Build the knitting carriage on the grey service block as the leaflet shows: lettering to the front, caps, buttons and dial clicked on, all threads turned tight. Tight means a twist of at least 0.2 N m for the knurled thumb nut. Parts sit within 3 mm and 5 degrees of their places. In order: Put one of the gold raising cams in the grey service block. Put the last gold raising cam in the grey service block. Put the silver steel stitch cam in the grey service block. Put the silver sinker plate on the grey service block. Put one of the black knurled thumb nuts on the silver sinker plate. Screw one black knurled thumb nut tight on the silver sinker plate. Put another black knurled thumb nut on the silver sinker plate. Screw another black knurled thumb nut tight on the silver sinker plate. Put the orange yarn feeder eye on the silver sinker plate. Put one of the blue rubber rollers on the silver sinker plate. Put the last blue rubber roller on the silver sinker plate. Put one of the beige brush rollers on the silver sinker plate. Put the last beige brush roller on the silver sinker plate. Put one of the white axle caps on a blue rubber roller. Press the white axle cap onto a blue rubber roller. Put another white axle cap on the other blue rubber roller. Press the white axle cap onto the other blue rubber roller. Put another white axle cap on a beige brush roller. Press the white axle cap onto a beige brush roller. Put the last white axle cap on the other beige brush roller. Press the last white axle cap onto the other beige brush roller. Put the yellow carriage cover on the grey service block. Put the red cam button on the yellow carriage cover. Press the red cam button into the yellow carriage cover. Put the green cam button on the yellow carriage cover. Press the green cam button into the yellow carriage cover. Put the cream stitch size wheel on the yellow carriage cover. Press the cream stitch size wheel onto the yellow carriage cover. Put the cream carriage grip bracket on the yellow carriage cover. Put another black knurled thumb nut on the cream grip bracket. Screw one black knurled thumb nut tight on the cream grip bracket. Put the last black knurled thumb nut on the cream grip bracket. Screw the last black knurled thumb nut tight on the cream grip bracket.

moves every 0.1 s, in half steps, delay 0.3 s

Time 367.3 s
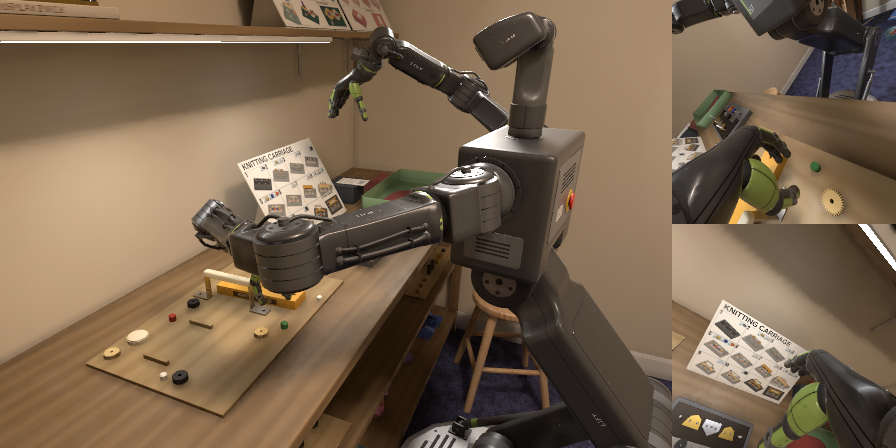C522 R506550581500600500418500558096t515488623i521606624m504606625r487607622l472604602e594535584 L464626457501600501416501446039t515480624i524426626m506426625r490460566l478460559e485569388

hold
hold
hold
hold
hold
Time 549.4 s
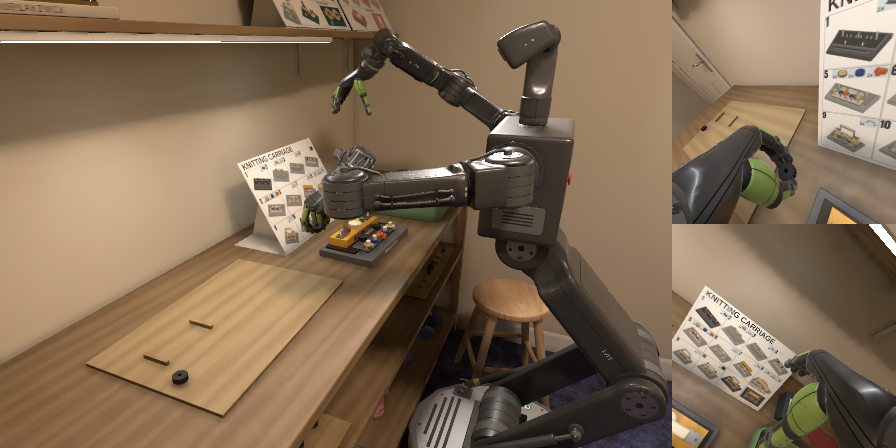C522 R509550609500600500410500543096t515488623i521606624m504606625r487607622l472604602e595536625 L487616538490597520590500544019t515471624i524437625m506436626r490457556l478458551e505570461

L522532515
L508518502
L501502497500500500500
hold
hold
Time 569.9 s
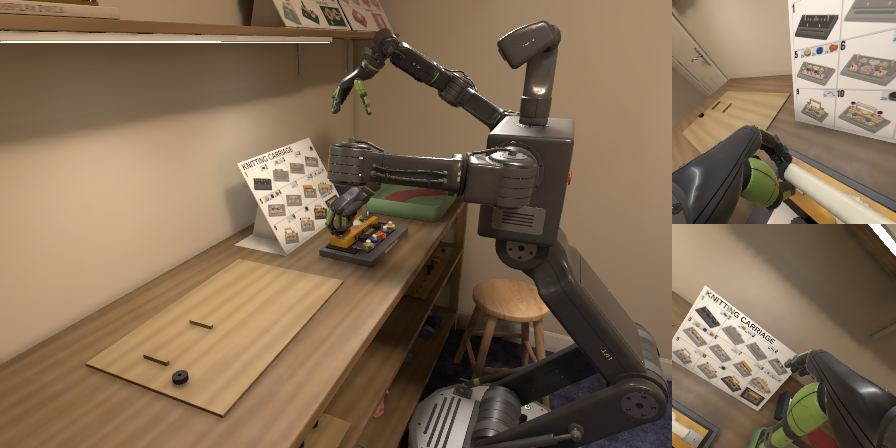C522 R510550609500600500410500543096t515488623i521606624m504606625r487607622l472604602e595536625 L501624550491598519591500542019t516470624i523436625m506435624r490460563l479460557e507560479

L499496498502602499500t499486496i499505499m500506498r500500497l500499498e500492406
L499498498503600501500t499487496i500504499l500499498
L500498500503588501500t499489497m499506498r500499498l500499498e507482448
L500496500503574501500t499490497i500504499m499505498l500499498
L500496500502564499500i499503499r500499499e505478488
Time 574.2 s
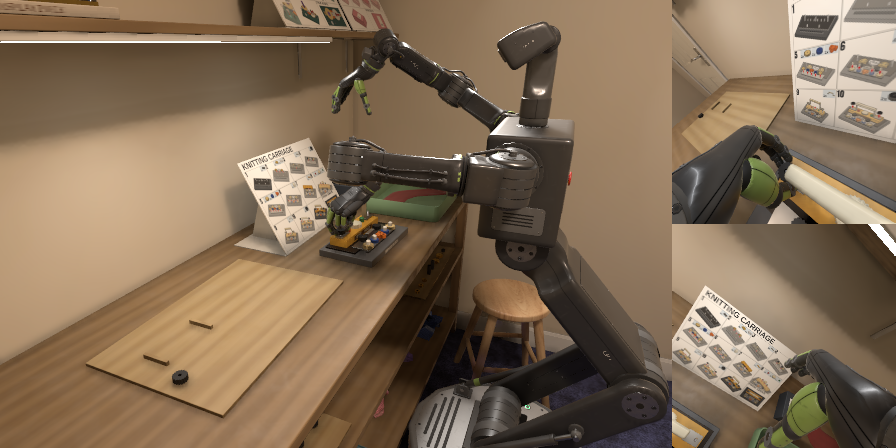C522 R510550609500600500410500543096t515488623i521606624m504606625r487607622l472604602e595536625 L501624550491598519590500545021t515471624i524435625m506435625r490460565l478461559e507560482

L499496494502598499500t501481494r500500497l501499498e491484402
L498496497503602501500t500482494r500500497l500500498
L499498498503600501500t499484495i499506498m500506498l500500498e503492411
L499498498500598500500t499488497i500504499m500505499r500499498l500500498
L500496500500584500500t498490498i500503499m500504499l500499498e508480457
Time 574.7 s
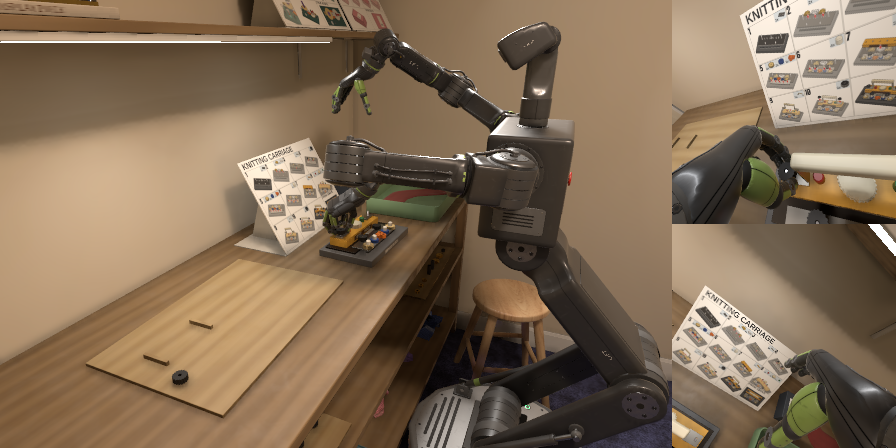C522 R510550609500600500410500543096t515488623i521606624m504606625r487607622l472604602e595536625 L500624550501598520600499496019t517470624i523436625m506436625r490460560l479460555e505557468

L500496500503570501500t498492498i500503499m500503499r500499499
L500496500504560500500t498494498i499502499m500503499r499499499e504482491
L500496500503538501500t498496499i499501500m500502500r499498500l500499500
L500496500503514501500m500503499l500500501
Lt498493499i500503500m500503499r500499501
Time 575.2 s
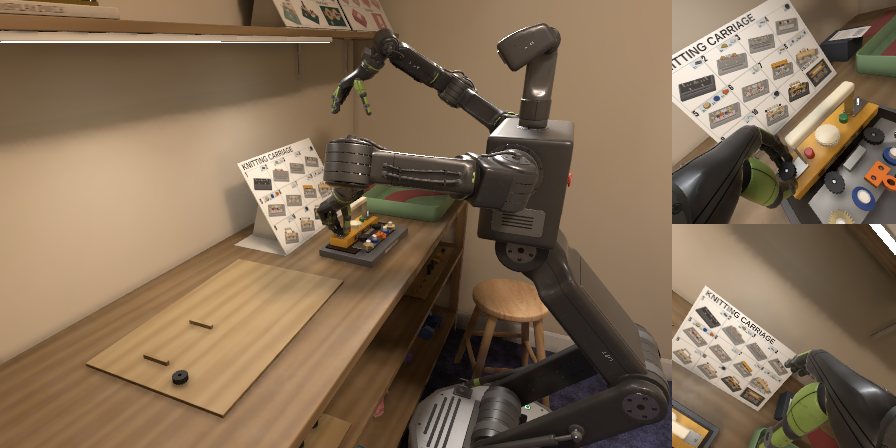C522 R509550609500600500410500543096t515488623i521606624m504606625r487607622l472604602e595537625 L500624550516598512566499424020t516470624i524435625m506435625r490459557l479459552e507553452

L500498500500500500500t498493498i500503499
Lt498495498i500502499m500502499
Lt499496499i500501500l500500501
L502496499t499498500i500500501m500501500
L502496499t500500501i500499500m500499500l500500499
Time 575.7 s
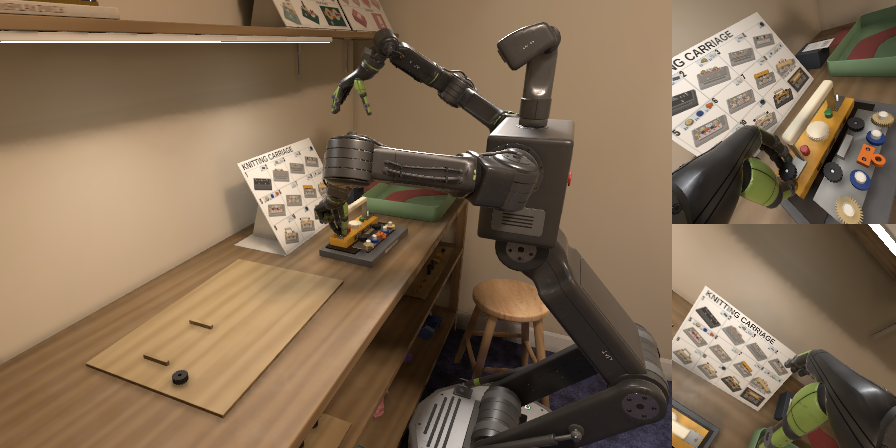C522 R509550609500600500410500543096t515488623i521606624m504606625r487607622l472604602e595536625 L500624550518598511551500414021t515471625i524435625m506435625r490458558l478459552e507551452

Lt500502500i500497500m500497500l500500499
Lt500504500i500495500m500495500
Li500496500m500496500
Li500498500m500498500r500501501l501500501
Lr500500503l501501504
Lr500499504l501501503
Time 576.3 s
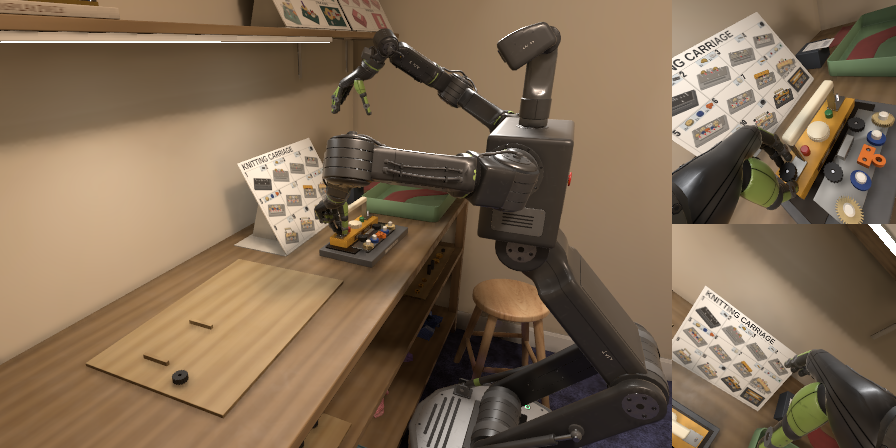C522 R509550609500600500410500543096t515488623i521606624m504606625r487607622l472604602e595536625 L500624550518598511552500414028t515475625i524431626m506432625r490458558l478459552e507551452

L503500498499480498500r500500504e498510501
L505500497499454498500l500500502
L505500497500438500500r500500502
L503498498499424503500r500500502
L504498500498410501500l500500502e493510557
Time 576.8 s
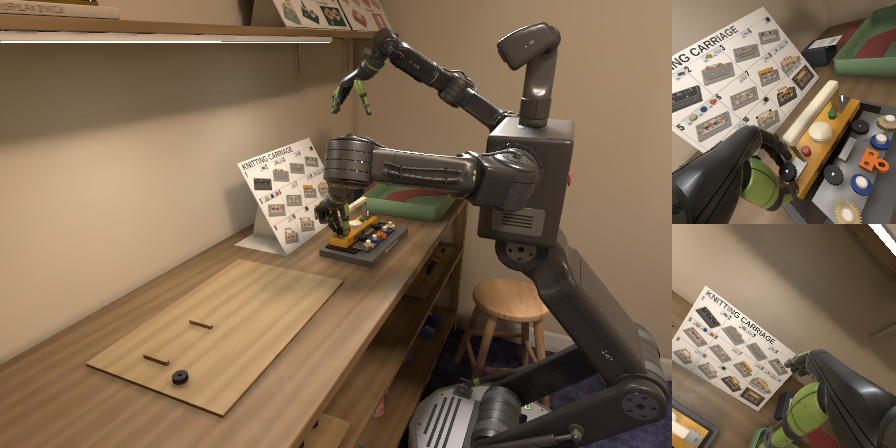C522 R509550609500600500410500543096t515488623i521606624m504606625r487607622l472604602e595536625 L500624550517598512560499420030t515476625i524430626m506431625r490458562l479460555e507552452

L504498500500402500500r500501501
L504498500498402501500r500501501e498506595
L504498500498400501500l501500501
L504500503498400501500r500501501e513510605
L506504499497430499500
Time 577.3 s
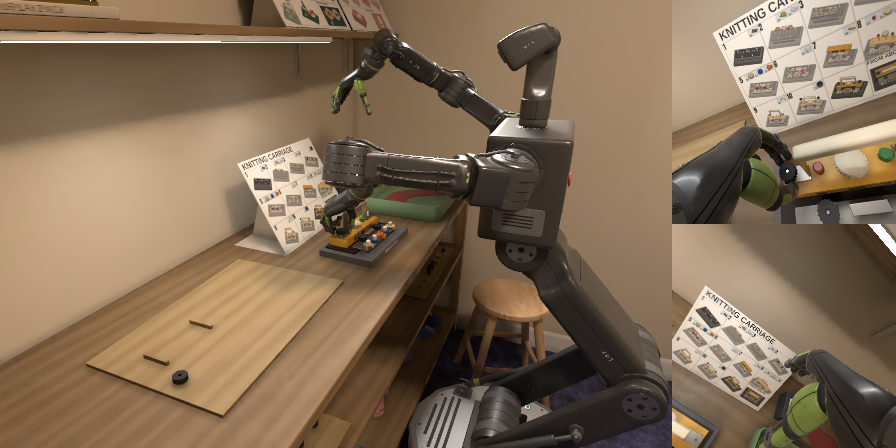C522 R509550609500600500410500543096t515488623i521606624m504606625r487607622l472604602e595537625 L500624550503598521599500487030t515476625i524430626m506431625r490458565l478460558e505556462

L503498498498470501500l500501501
L503496496
hold
hold
hold
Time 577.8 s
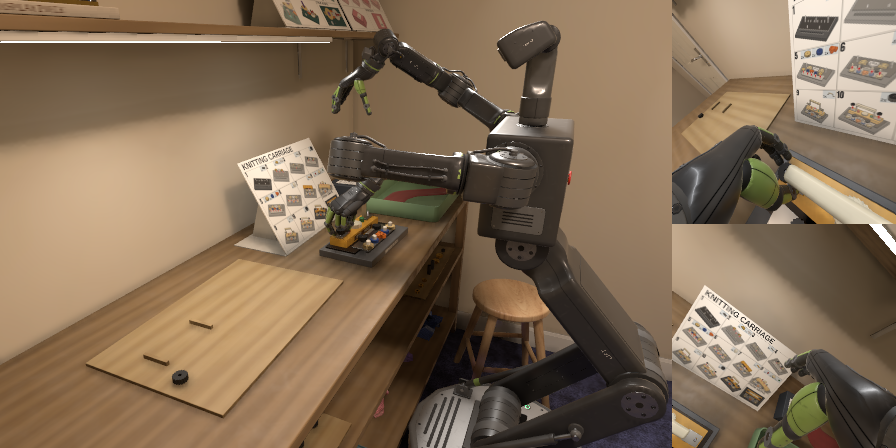C522 R510550609500600500410500543096t515488623i521606624m504606625r487607622l472604602e595536625 L500624550490598519589500545030t515476625i524430626m506431625r490460566l479461559e507558482

Lt500495499i500505500m500505500
hold
Li500502500m500501500
Lt501488497i499505498m500504498r500500498l500499498
Lt501482495i499507498m500506497r500500497l501500497
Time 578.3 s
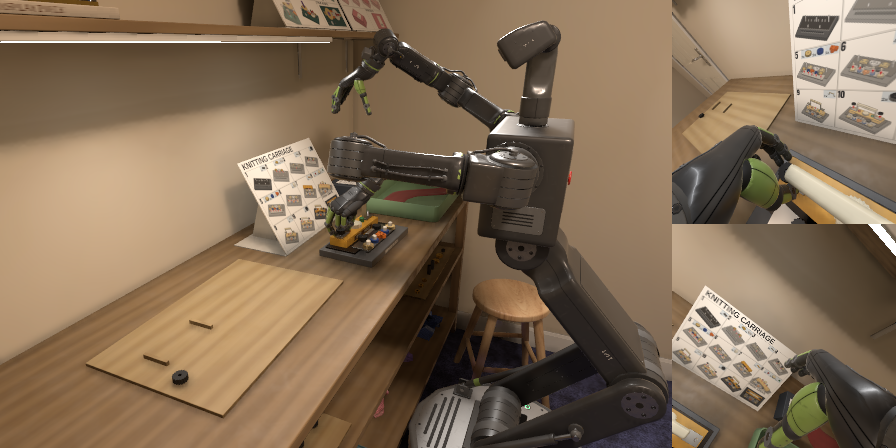C522 R509550609500600500410500543096t515488623i521606624m504606625r487607622l472604602e595536625 L501624550490598519589500545026t515474625i524433626m506433625r490460566l479461560e507558482

Ll501499497
L498498497500512500500t501484495m500506498r500500497l501499497
L498498497500550500500t502483495i499507498m500507498r500500497
L497498495502584499500l500500498
L497498495502598499500i499506498m500506498r500500497l500500498e491486402
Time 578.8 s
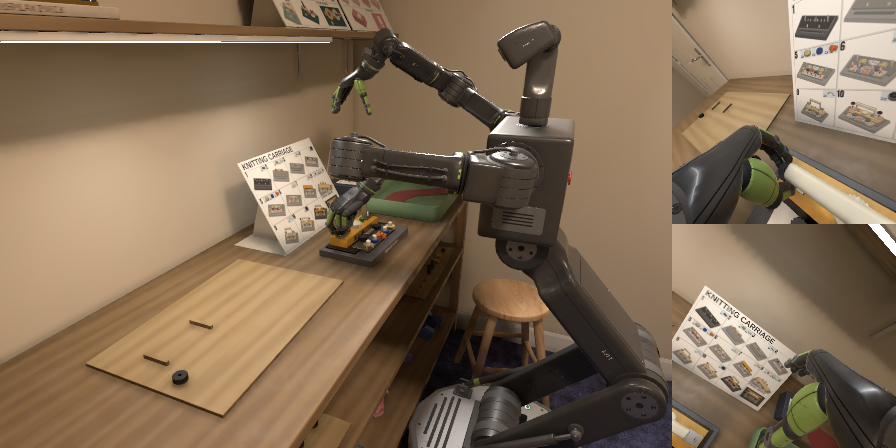C522 R510550609500600500410500543096t515488623i521606624m504606625r487607622l472604602e595536625 L501624550491598519590500544019t515470624i524436625m506435624r490460563l479461557e507558482

L498498497502600499500t501485495i499505498m500505498l500500498
L499498498502602499500t499487497i499504499m500503499r500499497l500499498
L500498500502596499500t499489497i499504499l500499498e506492428
L500496500503580501500r500499498e508474461
L500496500503568501500t499490497l500499499
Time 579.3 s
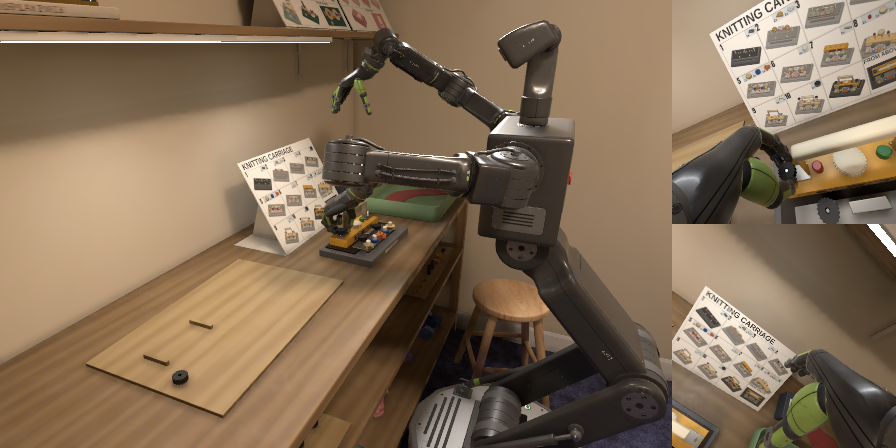C522 R509550609500600500410500543096t515488623i521606624m504606625r487607622l472604602e595536625 L500624550507598519594499467019t517470624i524436625m506435624r490460559l479460553e505555462

L498498501503560501500i499504499r499499499l500499499
L498496501503538501500t499491498
Lm500503499r499499499
Lr500499499
Lt499491497i500503499
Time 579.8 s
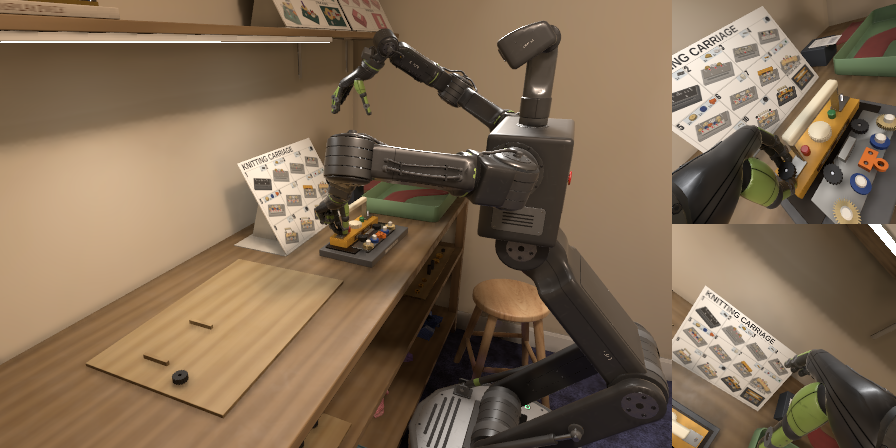C522 R509550609500600500410500543096t515488623i521606624m504606625r487607622l472604602e595536625 L500624550518598511554500416020t516470624i523435625m506435625r490458557l478458551e507551452

Lt499493498i500502499m500502499
Lt500497500i500501500m500501500
Lt500501500i500499500m500499500
Lt500503500i500497500m500497500
Lt500503500i500496500m500496500
Li500497500m500497500
Lt500501500i500499500m500499500
Lt500502500r500500503l500502504
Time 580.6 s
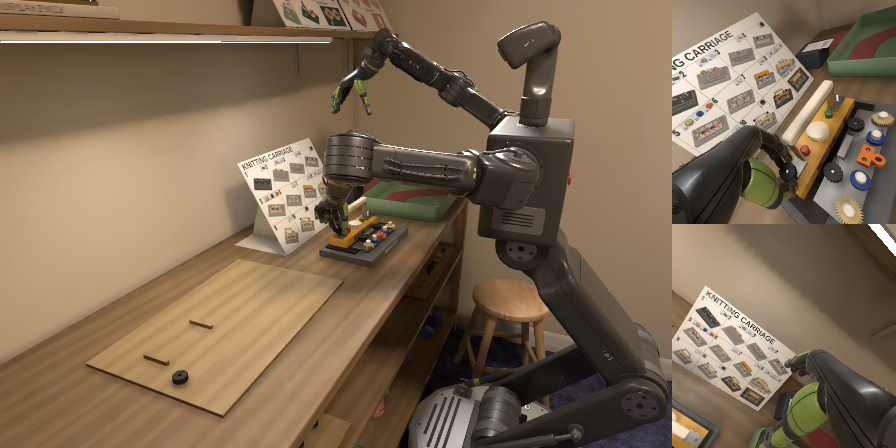C522 R509550609500600500410500543096t515488623i521606624m504606625r487607622l472604602e595536625 L500624550518598511551500414025t516473625i524433625m506433625r490457556l478458551e507551452

L503500498500498500500r500501504l500501503
L505500497497476499500t499501500r500502507l501502506e497516499
L505500497497452499500i500499501r500501504l500500503e495534498
L503498498500438500500r500499503l500500503
L503498498501424502500r500500502l500500502
L504498500501410502500m500500501r500500502e494512563
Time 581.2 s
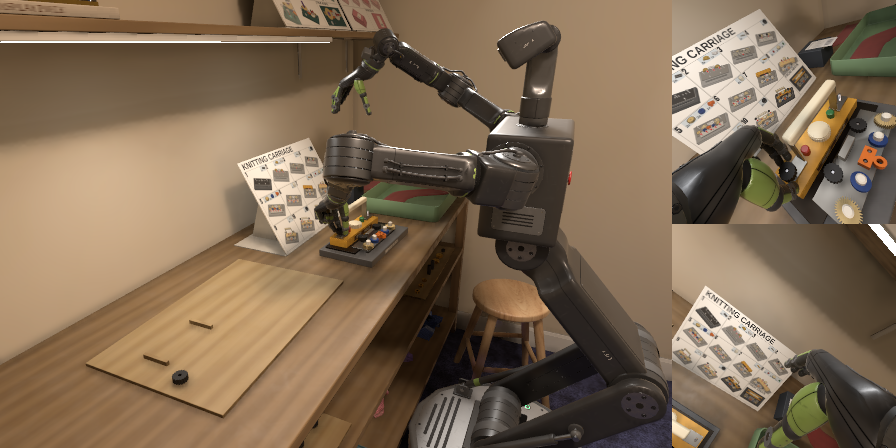C522 R509550609500600500410500543096t515488623i521606624m504606625r487607622l472604602e595536625 L500624550517598511558499418029t516475625i524431625m506431625r490458560l478460555e507552452

L505498502500402500500
L505498502498400501500r500500501l501500501e499506597
L503498501498400501500r500501501
L503498501498402501500l501501501e512510599
L506500499497432499500r500501501
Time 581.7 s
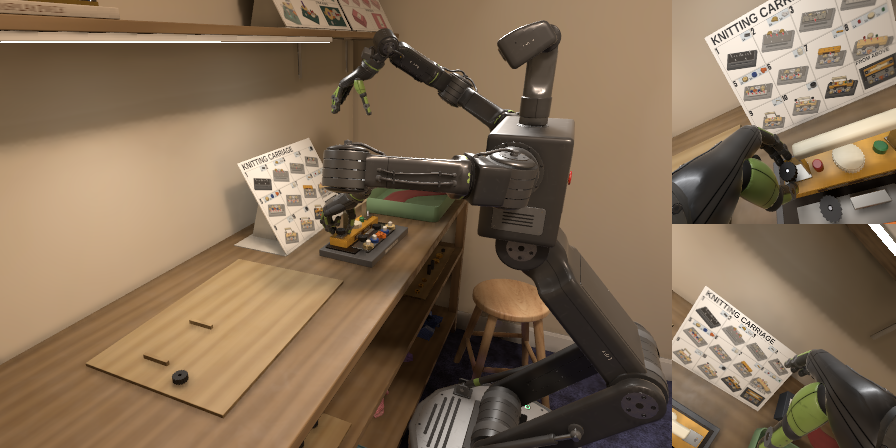C522 R509550609500600500410500543096t515488623i521606624m504606625r487607622l472604602e595536625 L500624550505598521598500480030t515476625i524430626m506431626r490459564l478460558e505558462

hold
hold
L501498497500500500500
hold
Lt500495500i500505500m500504500
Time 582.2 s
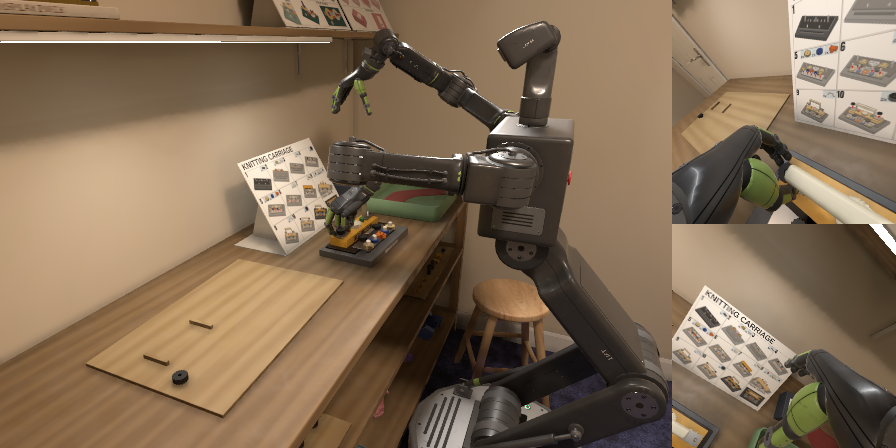C522 R510550609500600500410500543096t515488623i521606624m504606625r487607622l472604602e595536625 L500624550491598519589500545030t515476625i524430626m506431626r490460566l479461559e507560481

Lt501491498i500506498m500504498
Lt500497500i500504500m500503500
Lt501492498i499505499m500504499r500500499l500500499
Lt501486496i499507499m500507498r500500497l500500497
Lt502481494i499509497m500509496
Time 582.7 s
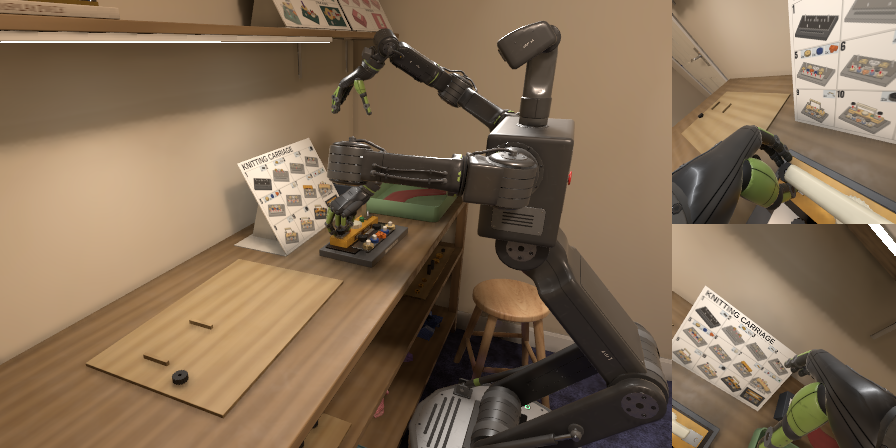C522 R510550609500600500410500543096t515488623i521606624m504606625r487607622l472604602e595536625 L500624550491598519589500545023t515472625i524434626m506434625r490460566l479461560e507560482

L501498497500502500500t501485495i499507498m500507497r500500497
L500498496500532500500t501487496i499506498r500500497l501499497
L498496497500572500500t500489497i499505498m500506498
L498496497502594499500i500504499m500505499r500500497e491484409
L500498496502600499500r500499497l500500498
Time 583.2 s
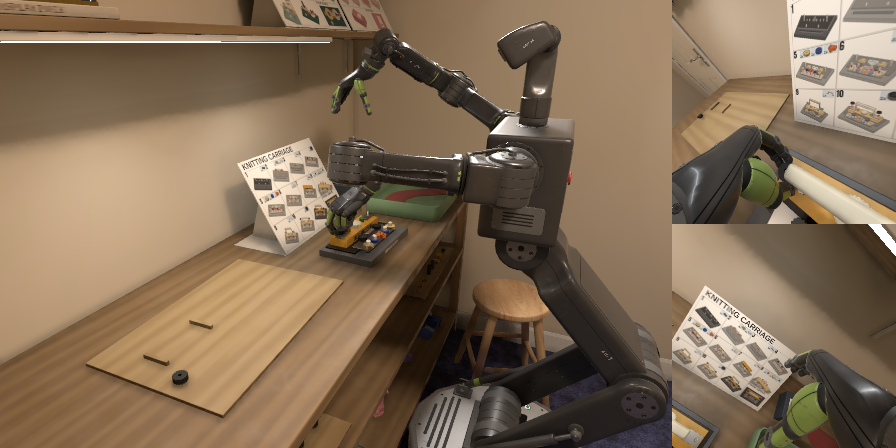C522 R510550609500600500410500543096t515488623i521606624m504606625r487607622l472604602e595536625 L501624550491598519591500541019t516470624i523437625m506435625r490460562l479461557e507560481

L501496497502602499500t500489497l500500498
L499498498502600499500t500491498m500505498r500499498l500500498e505492419
L499498498503588501500t499493498i499504499m500504498r500499498l500499498e507480448
L500498500503572501500t499494499i499503499l500499499
L500498500502564499500t499495499m500503499r499498499l500499500
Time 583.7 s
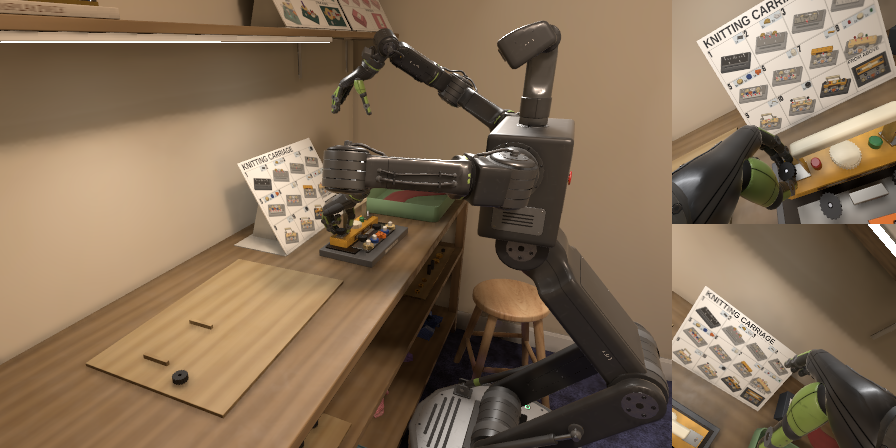C522 R509550609500600500410500543096t515488623i521606624m504606625r487607622l472604602e595536625 L500624550510598518590499456020t516470624i524436625m506435625r490459558l479460553e505557459

L500496500502546499500t499494499r499499501e503484501
L500496500503520501500m500504499
hold
hold
L501496497500500500500m500503499
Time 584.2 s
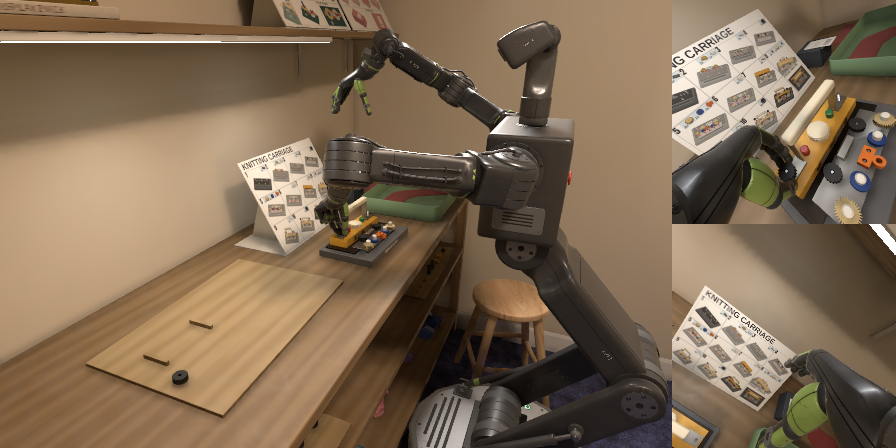C522 R509550609500600500410500543096t515488623i521606624m504606625r487607622l472604602e595536626 L500624550518598510552499414021t516471624i524436625m507435625r490458557l478459552e507552452

Lt500497500i500501500m500501500
Lt500501500i500499500m500499500
Lt500503500i500498500m500498500
L502498499t500504500i500496500m500496500
hold
Lt500502500m500498500r500500502l500500502
Lt499501500i500499500
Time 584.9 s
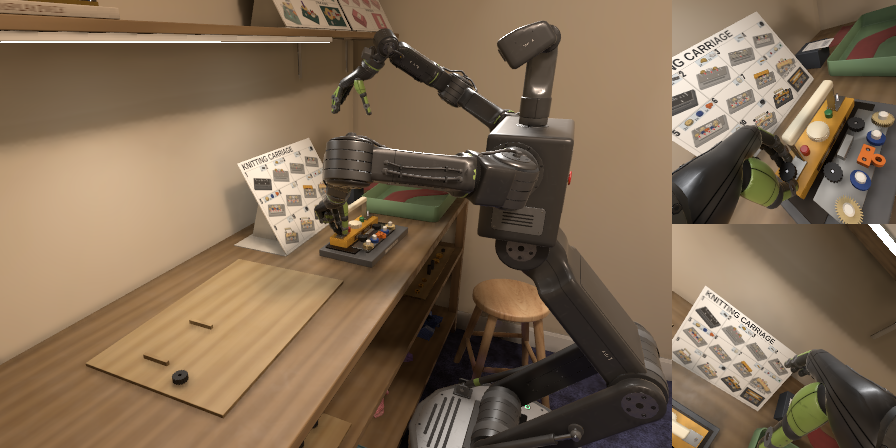C522 R509550609500600500410500543096t515488623i521606624m504606625r487607622l472604602e595536625 L500624550518598511552500414024t516473625i524435625m507433626r490458558l478459552e507552451

Lr501503504l501503503
L503500498500484500500r500502504l501502503e499508498
L505500497499458498500r500501503l501501503
L505498497499440498500r500500502l500501502
L503496498498424501500r500500502l500500502
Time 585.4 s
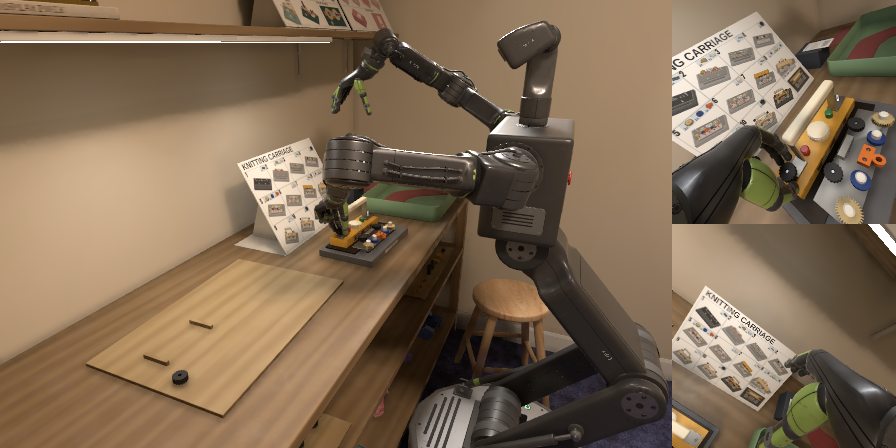C522 R509550609500600500410500543096t515488623i521606624m504606625r487607622l472604602e595536625 L500624550518598511553500415030t515476625i524431625m507431626r490459561l479460555e507553451

L504498500499410503500r500500502l500500502
L504498500501404502500r500500502e495508578
L504498500500400500500r500500502l500500501
L503498501498400501500
L505500502497400499500e510514604
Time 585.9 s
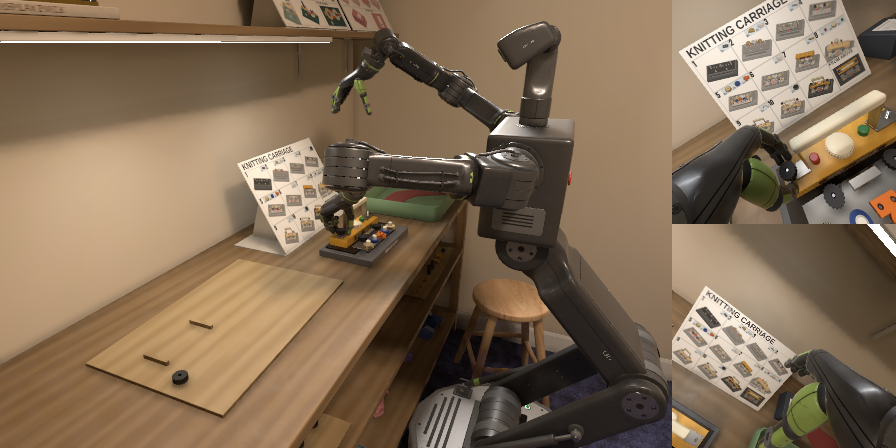C522 R509550609500600500410500543096t515488623i521606624m504606625r487607622l472604602e595536625 L500624550509598519591500458030t515476625i524431625m507431626r490460564l478461558e505556457

L504500500497426499500
L504498500498466501500
hold
hold
hold
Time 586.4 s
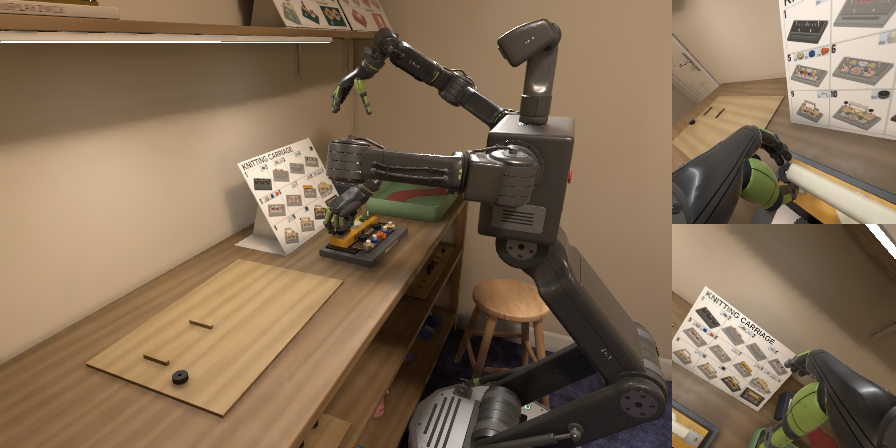C522 R509549609500600500410500543096t515488623i521606624m504606625r487607622l472604602e595535626 L500624550491598520591500542030t515476625i524431625m507431626r490460566l478461559e507558481

L501498497
Lt500497500i500502500m500502500
Lt501487497i499506499m499506498r500500499
Lt500495500i500504500m500505500r499500500
Lt501485496i499507498m500507498r500500499l501499499
Lt502476491i499510497m500510496r500500497l501499497
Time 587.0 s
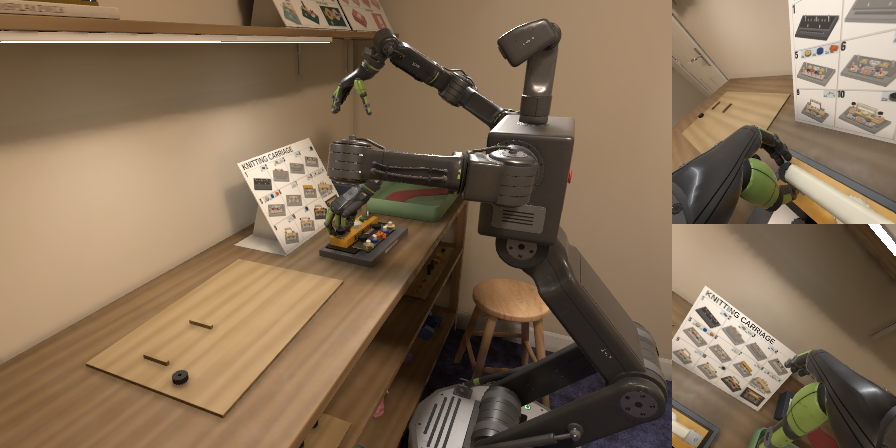C522 R510550609500600500410500543096t515488623i521606624m504606625r487607622l472604602e595536626 L500624550490598519589500545029t515476625i524432625m507431625r490460566l478461559e507559482

Lt502478492i499509497m499509496
L499498498500508500500t501480494i499508498r500500497
L498496497500544500500t501483495i499507498r500500497l501500498
L497496495500582500500t501484495m500507497l501499498e488486422
L497498495502598499500t500487496i499504499m500506498r500500497l500500498
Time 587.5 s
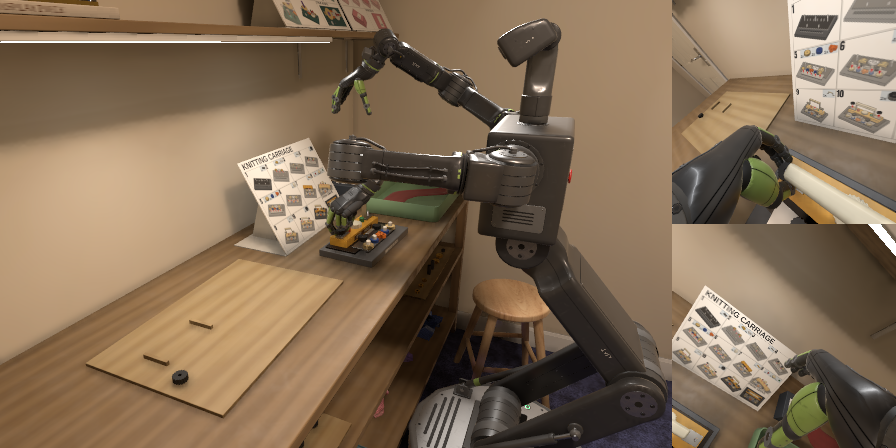C522 R510550609500600500410500543096t515488623i521606624m504606625r487607622l472604602e595536626 L501624550491598519590500544019t516470624i524436625m506435625r490460563l479460556e507559482

L498498497502602499500t499489497i499503499m501504499r500500497l500500498e496486399
L498496497502602499500t498490497l500500498
L499496498503598501500i499503499r500499497l500499498
L499498498503582501500t498491498m500504499e507478455
L499498498503568501500l500499499
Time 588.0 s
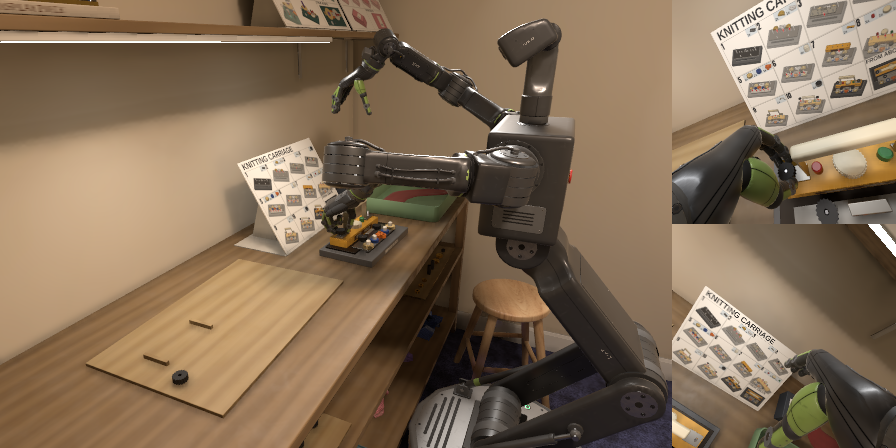C522 R509550609500600500410500543096t515488623i521606624m504606625r487607622l472604602e595536626 L500624550507598519595499468019t517470624i524436625m506435625r490460559l479460553e505556463

L497496499500560500500r500499499l500499499
L498496501503540501500
L500496500503516501500
L499496498t498492498i500503500m500503499r499498499
Li500502500
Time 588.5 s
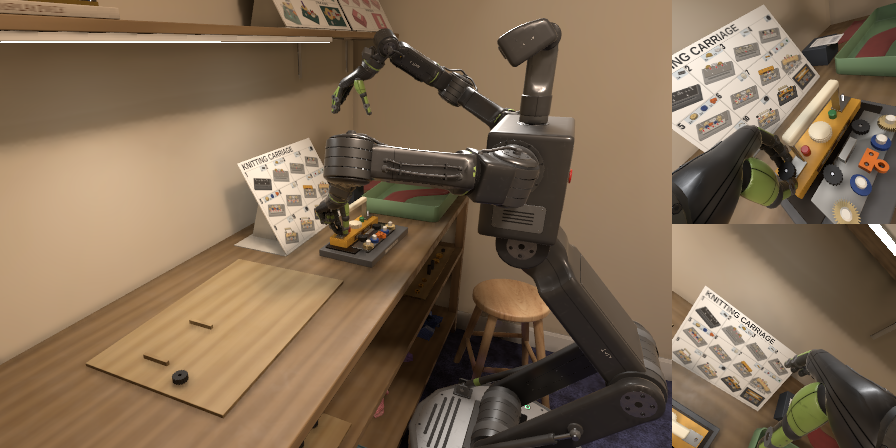C522 R510550609500600500410500543096t515488623i521606624m504606625r487607622l472604602e595536626 L500624550518598510554499416020t516471624i523436625m506435625r490459557l478458551e506551452

Lt498494498r500499500
Lt499497499i500501499m500501499r500501500
Lt500501500i500499500m500499500
Lt500502500i500497500m500497500r500501500
Lt500503500i499496500m500496500
Lm500497500
Li500499500m500499500
Lt499502500r500501504l500501503
